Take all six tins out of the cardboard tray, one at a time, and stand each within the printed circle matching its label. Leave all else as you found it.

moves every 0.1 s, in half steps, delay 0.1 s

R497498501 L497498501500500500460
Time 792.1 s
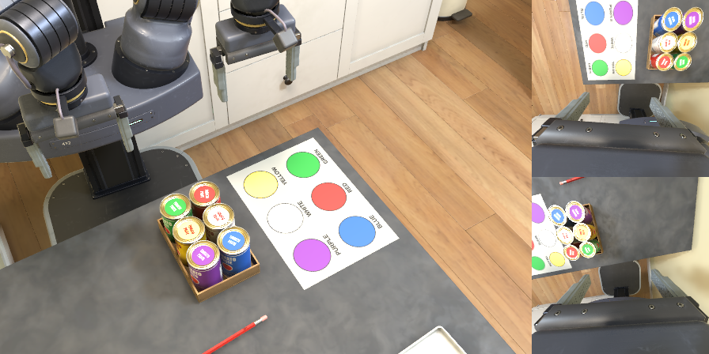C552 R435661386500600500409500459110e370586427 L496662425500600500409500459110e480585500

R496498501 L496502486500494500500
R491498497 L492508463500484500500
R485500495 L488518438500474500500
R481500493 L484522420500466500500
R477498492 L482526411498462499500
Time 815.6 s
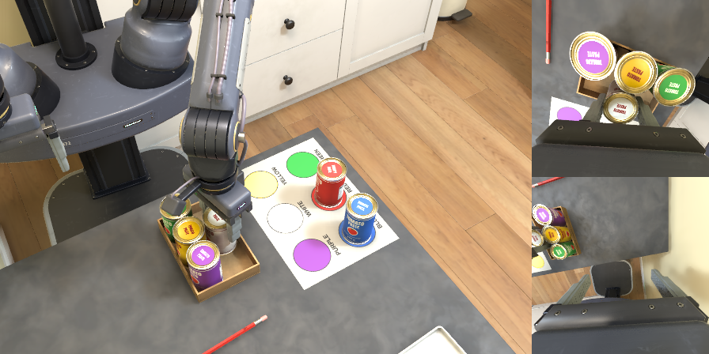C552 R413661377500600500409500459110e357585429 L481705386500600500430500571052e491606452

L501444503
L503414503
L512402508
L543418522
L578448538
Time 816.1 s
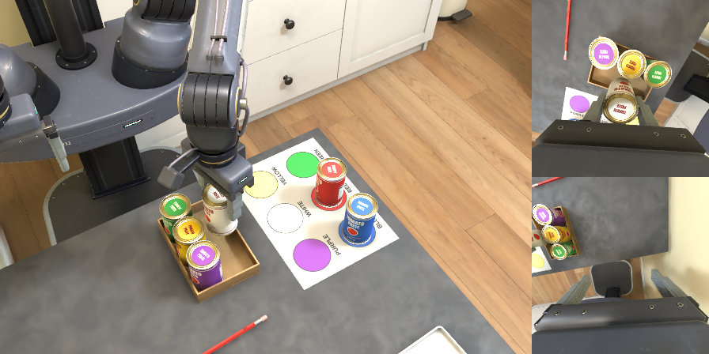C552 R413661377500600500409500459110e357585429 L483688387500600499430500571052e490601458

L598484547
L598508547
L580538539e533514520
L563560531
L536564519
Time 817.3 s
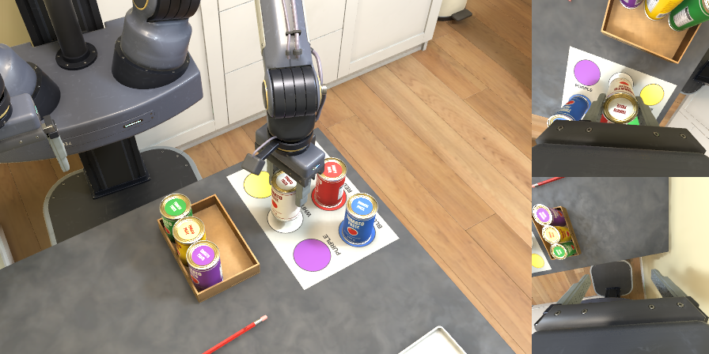C552 R413661377500600500409500459110e357585429 L509699399500600500430500571052e500603468

L496498501
hold
hold
L500496500
hold
L499498502
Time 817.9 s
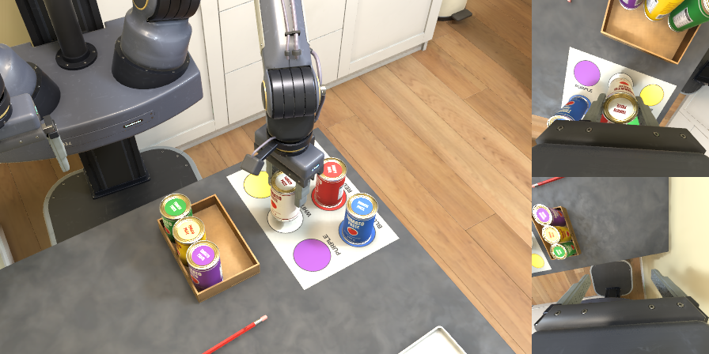C552 R413661377500600500409500459110e357585429 L509699398500600500430500571052e500603468

L497510503
L499522504
L499526502
L499524502
L497520501
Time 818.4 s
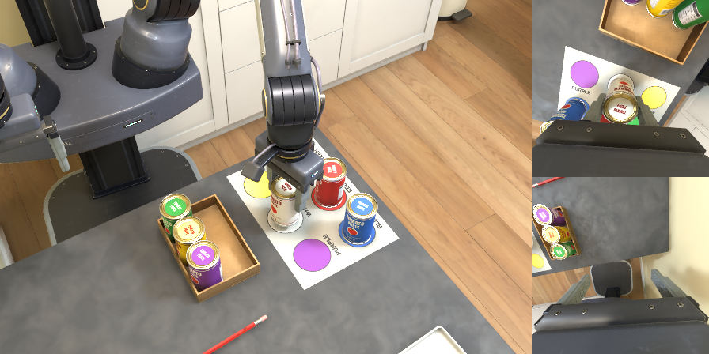C552 R413661377500600500409500459110e357585429 L509703398499600500430500571052e500604466

L499514502500500500518
L499506502
hold
hold
hold
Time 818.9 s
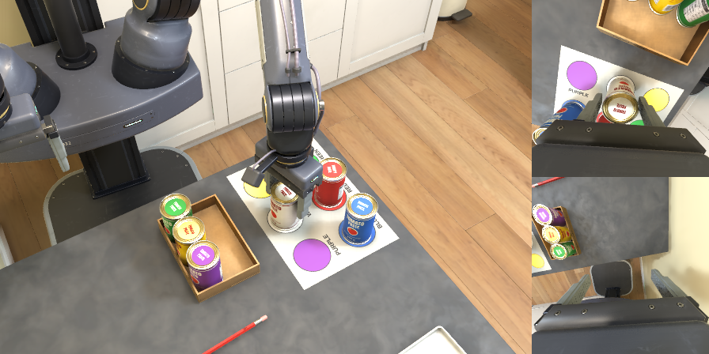C552 R413661377500600500409500459110e357585429 L509706399499600500430500571070e501606465

hold
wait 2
L497476501
L497450501
L498422499
L494410500
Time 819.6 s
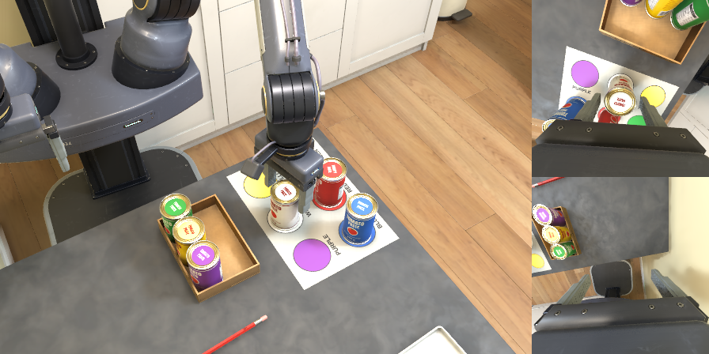C552 R413661377500600500409500459110e357585429 L508700399499600500430500571070e500604467

L472420496501494498500
L445446493501486498500
L432472489500476500500
L430488488500468500500
L427496489500464500500
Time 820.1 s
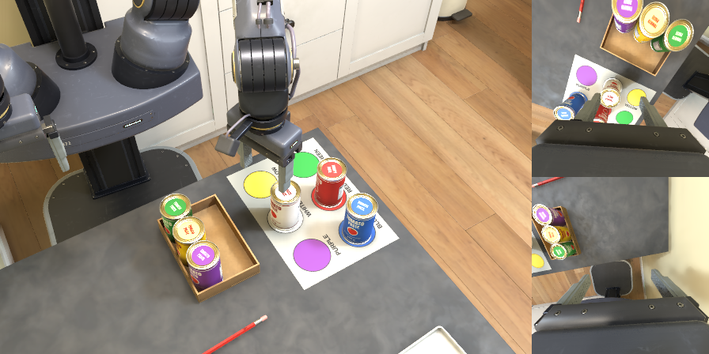C552 R413661377500600500409500459110e357585429 L498685397500600500421500562070e494598470

L426498489500464500500
L426500489500462500500
L428502487500464500500
L426502487500464500500
L427502489500464500500
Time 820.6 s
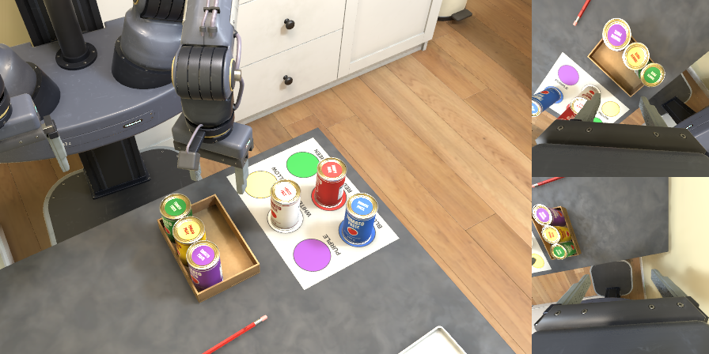C552 R413661377500600500409500459110e357585429 L478685393501600500405501532070e487595466

L431508491500464500500
L434512489499466502500
L448518492499472502500
L467520497500482500500
L483514500500492500500
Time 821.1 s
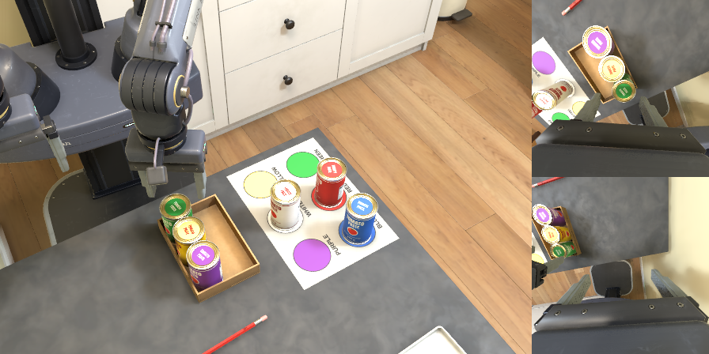C552 R413661377500600500409500459110e357585429 L463688390500600500400500504070e479595460

L494504500
L498500499
hold
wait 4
L501500504
hold
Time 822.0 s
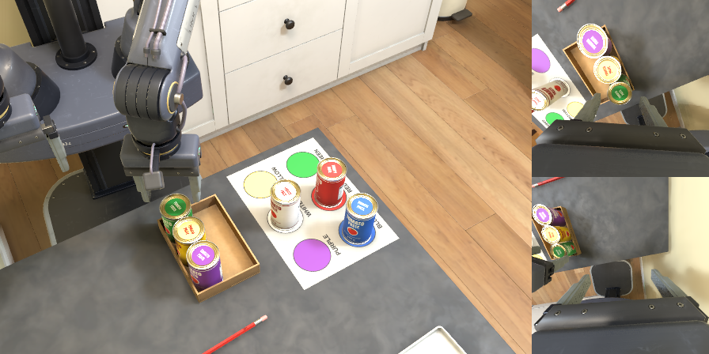C552 R413661377500600500409500459110e357585429 L461690390500600500400500502070e478596458

L501498503
hold
hold
L500518500500498500500
L500538500
L502554501500498500500
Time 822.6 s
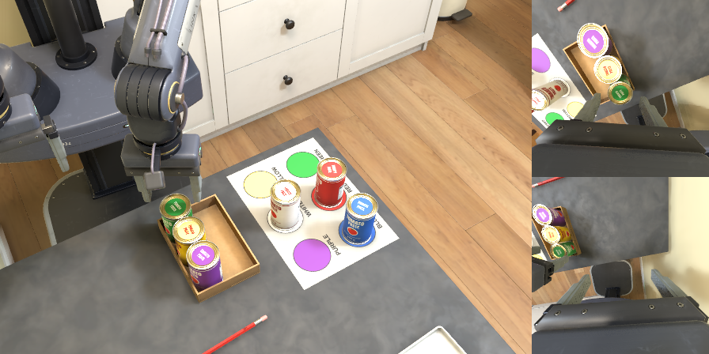C552 R413661377500600500409500459110e357585429 L461691390500600500400500502070e478596457

L502558501
L499554502
L499540502
L499518502
L499506502
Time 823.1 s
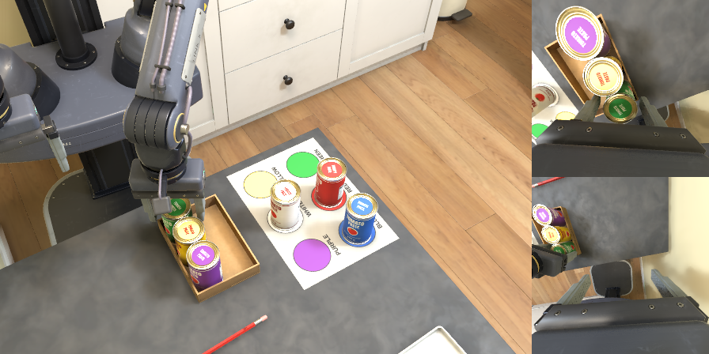C552 R413661377500600500409500459110e357585429 L462705390500600500400500501070e478600451

hold
L499498502500500500470
hold
L499498502
hold
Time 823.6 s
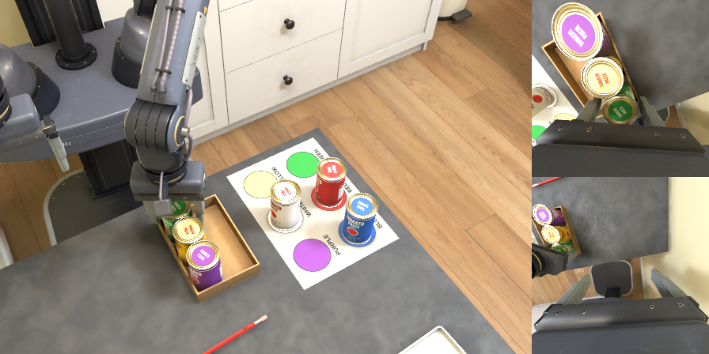C552 R413661377500600500409500459110e357585429 L462705390500600500400500501059e478601451

hold
hold
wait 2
L499476502
L501450503
L499420502
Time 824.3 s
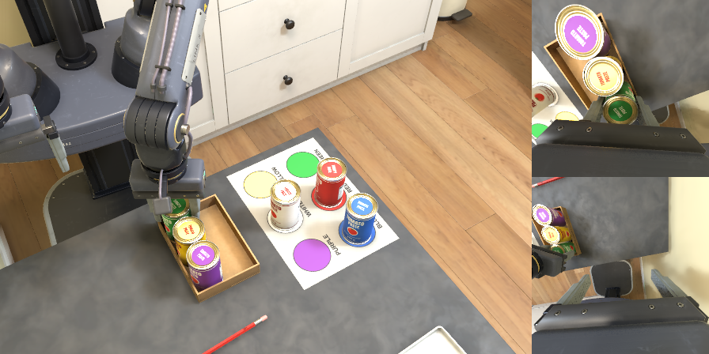C552 R413661377500600500409500459110e357585429 L462703390500600500400500501052e478600452

L499400502e505476540
L503394503
L513400511
L538422530
L564452548
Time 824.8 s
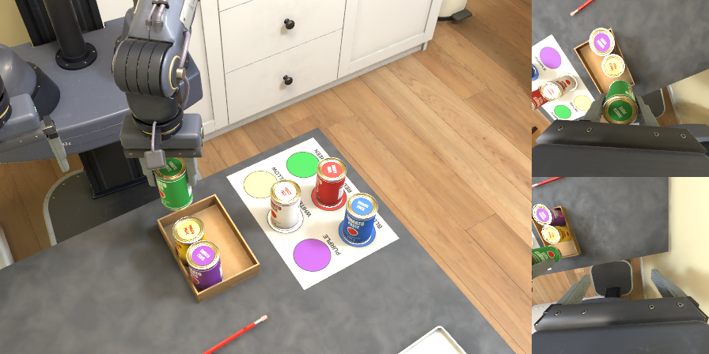C552 R413661377500600500409500459110e357585429 L464678391500600500400500501052e479594462

L583478561
L586490564
L589496565
L586498562
L586502564
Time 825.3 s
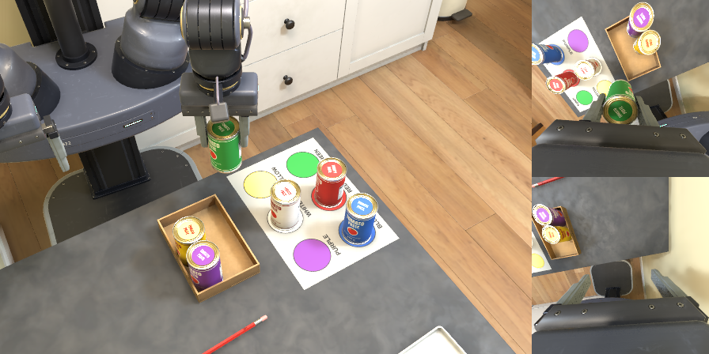C552 R413661377500600500409500459110e357585429 L485674407500600500400500501052e484589480

L586506564
L586516564
L581526560
L576544556
L566558548
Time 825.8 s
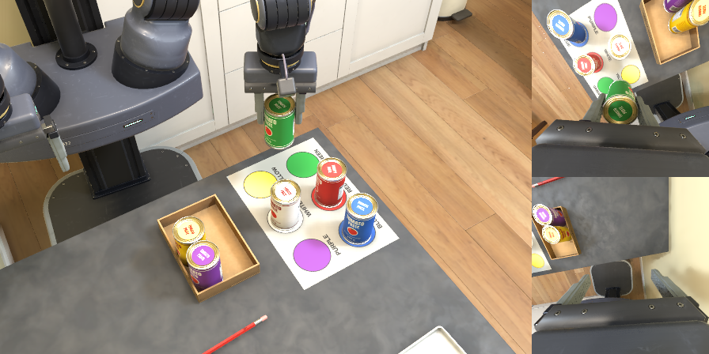C552 R413661377500600500409500459110e357585429 L508679423500600500400500501052e486588491

L547572536
L531578526
L515566512
L504544506
L499522502
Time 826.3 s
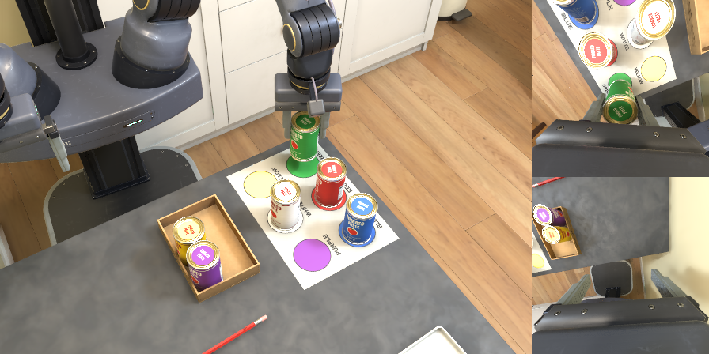C552 R413661377500600500409500459110e357585429 L518697430500600500400500501052e491591488

hold
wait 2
L499496502
L499500502
L497514501
L498530499
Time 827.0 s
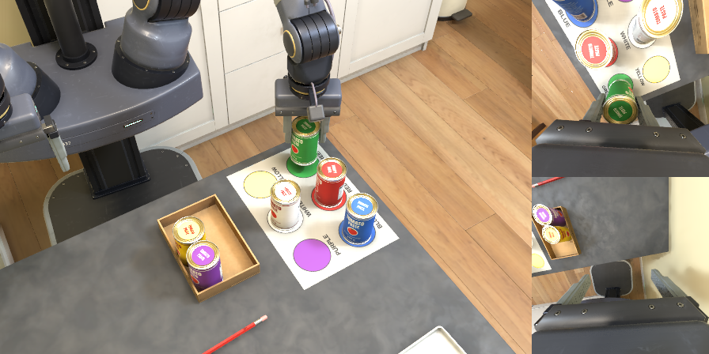C552 R413661377500600500409500459110e357585429 L518700430500600500400500501052e493592486

L498532499
L497526501500500500518
hold
L497502501
hold
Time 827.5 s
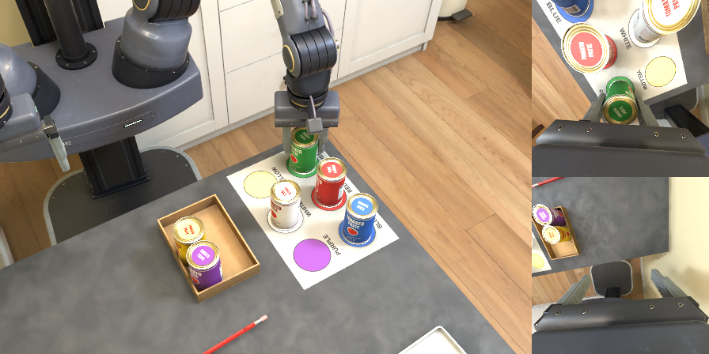C552 R413661377500600500409500459110e357585429 L517706430500600500400500501059e495594483

hold
L499498502
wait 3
L499474502
L497446501
L497416501
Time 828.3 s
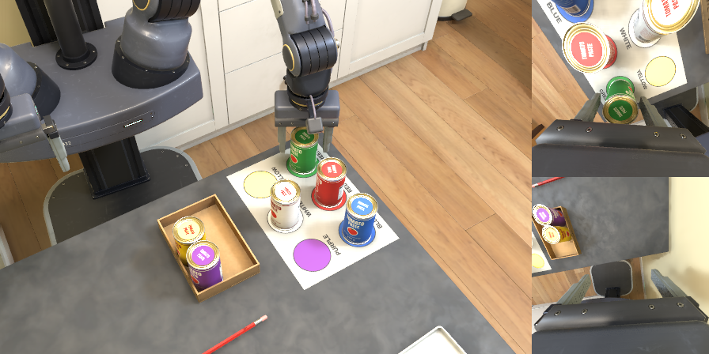C552 R413661377500600500409500459110e357585429 L518705430500600500400500501070e494594484

L493404495
L471418473
L445444445
L430474429500500500500
L422490422
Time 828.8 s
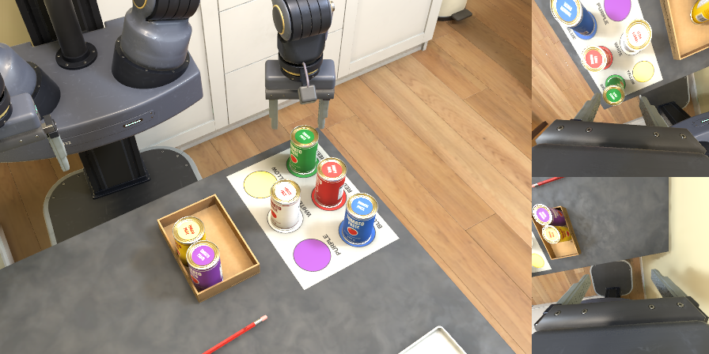C552 R413661377500600500409500459110e357585429 L512684424500600500400500501070e488589489

L420498421
L422498420
L422500422
L420500419
L422502422
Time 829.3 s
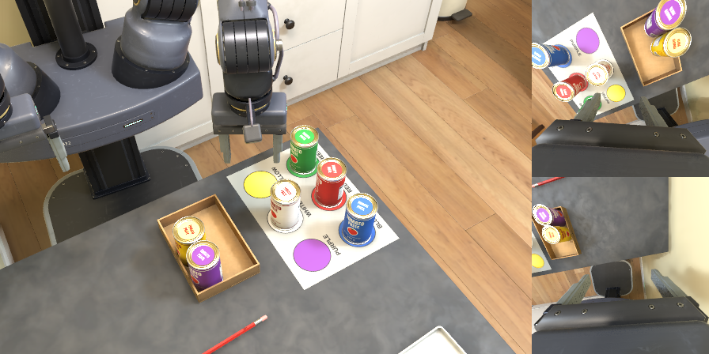C552 R413661377500600500409500459110e357585429 L492683403500600500400500501070e487592474

L422506422
L427512425
L432516429
L450520450
L470522470
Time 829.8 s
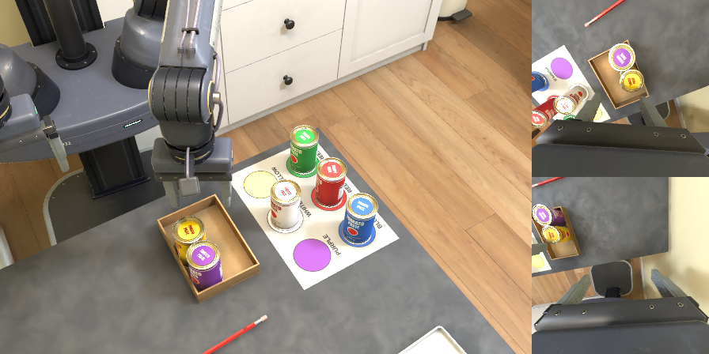C552 R413661377500600500409500459110e357585429 L472686382501600500400501501070e480598455

L489516490
L497506497
hold
L499498502
hold
hold
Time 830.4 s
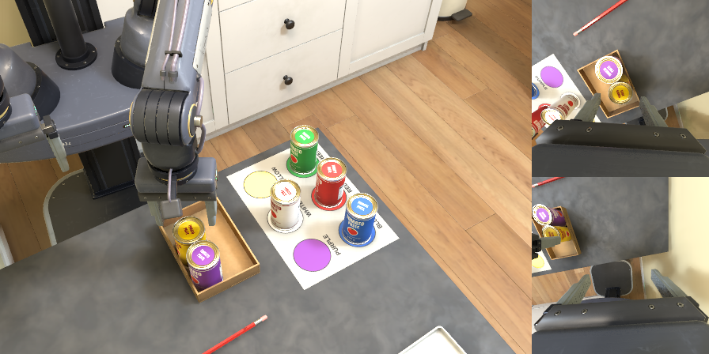C552 R413661377500600500409500459110e357585429 L468689378500600500400500501070e478601450

hold
L499518502
L497540501
L497556501499502502500
L499560502
L501552503498500499500
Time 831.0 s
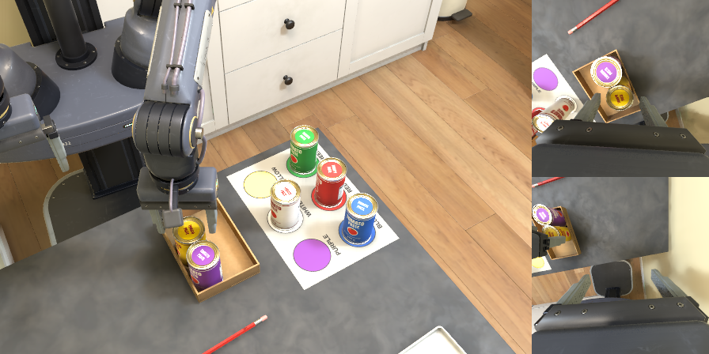C552 R413661377500600500409500459110e357585429 L468697378500600500400500501070e479603448

L499538502
L499522502
hold
hold
L499498502500500500470
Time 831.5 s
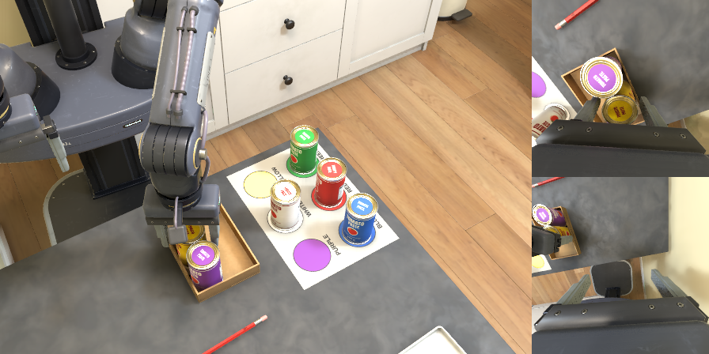C552 R413661377500600500409500459110e357585429 L468706378500600499400500501070e479606445

hold
hold
hold
hold
hold
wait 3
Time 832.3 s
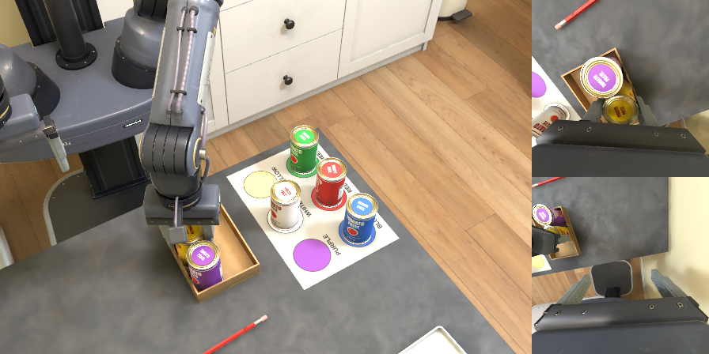C552 R413661377500600500409500459110e357585429 L468705378500600499400500501052e479606445

hold
L502474505
L509448516
L527434539
L545438565
L560456583e535464582
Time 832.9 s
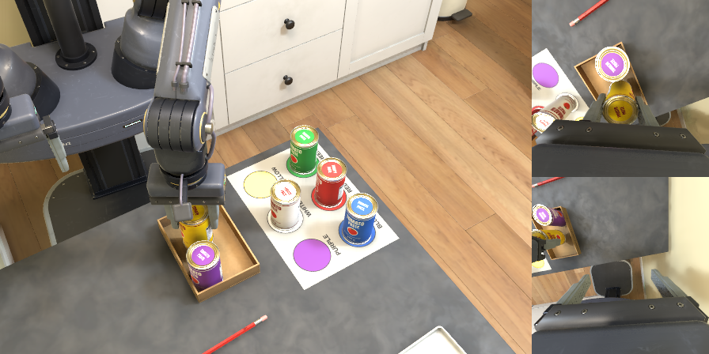C552 R413661377500600500409500459110e357585429 L472696384500600499400500501052e480601451

L564476590
L567492593
L567500593
L564510590
L557522579
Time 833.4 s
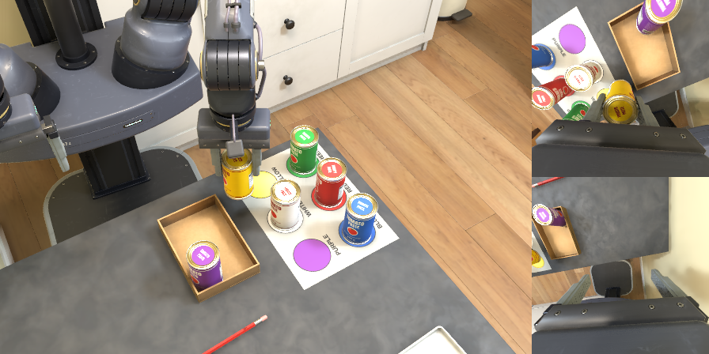C552 R413661377500600500409500459110e357585429 L489692407500600499400500501052e487593473

L541530559
L520530533
L508520513
hold
hold
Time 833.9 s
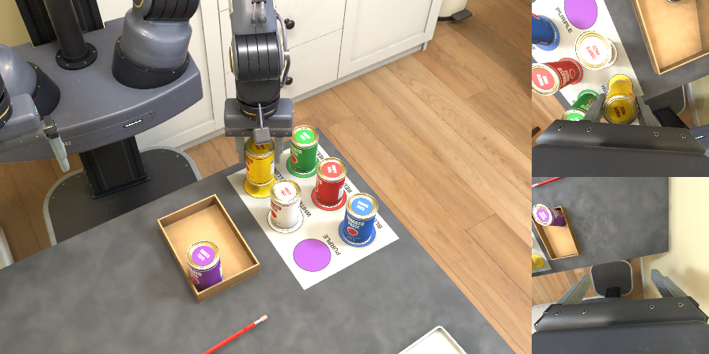C552 R413661377500600500409500459110e357585429 L497699417500600499400500501052e490592480

L497496501
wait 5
L497510501
L497522501
L499528502
L499524502
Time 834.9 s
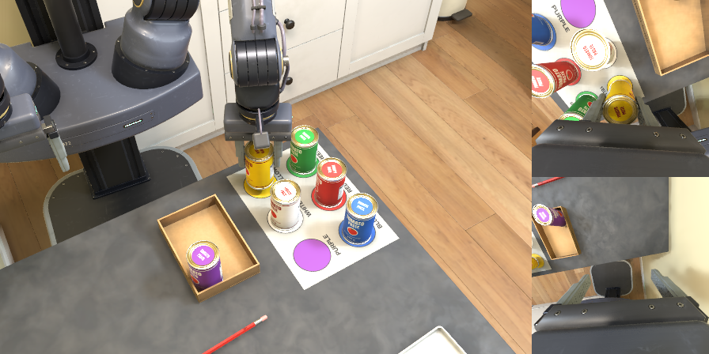C552 R413661377500600500409500459110e357585429 L497702417500600499400500501052e490593478

L497520501
L497514501500500500518
L499506502
hold
hold
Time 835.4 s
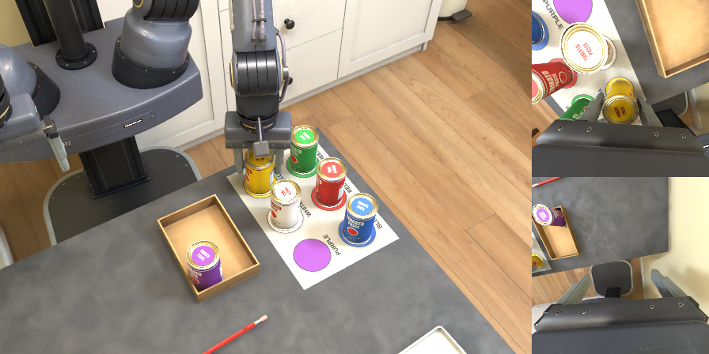C552 R413661377500600500409500459110e357585429 L497706417500600499400500501066e491594475

hold
hold
L499476502
L499450502
L498422499
L494410494
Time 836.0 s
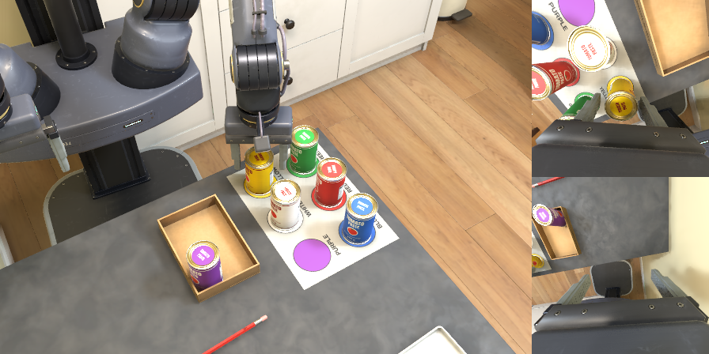C552 R413661377500600500409500459110e357585429 L497702418500600499400500501070e490593478

L483420464
L472444435
L461470412
L457486406
L457496406
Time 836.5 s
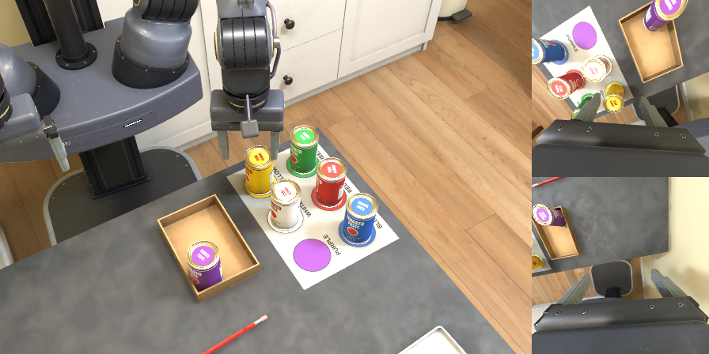C552 R413661377500600500409500459110e357585429 L492685406500600499400500501070e487592476

L457498406500500500500
L455502404
L457504404
L460510408
L463516417
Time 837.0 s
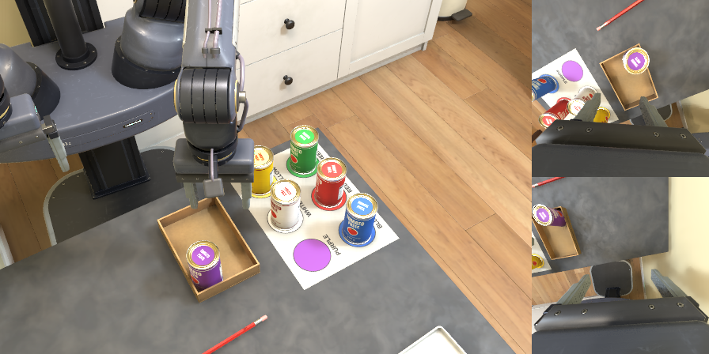C552 R413661377500600500409500459110e357585429 L481685380500600500400500501070e483600454

L475520445
L485520469
L494512487
L497506497
hold
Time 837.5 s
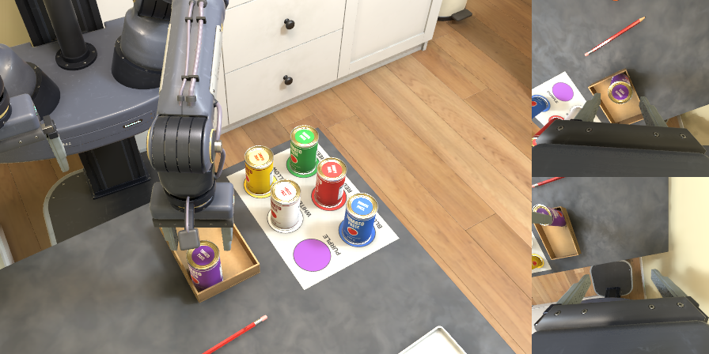C552 R413661377500600500409500459110e357585429 L475690367500600500400500501070e479609442

L499500502
hold
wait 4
L501498503
hold
hold
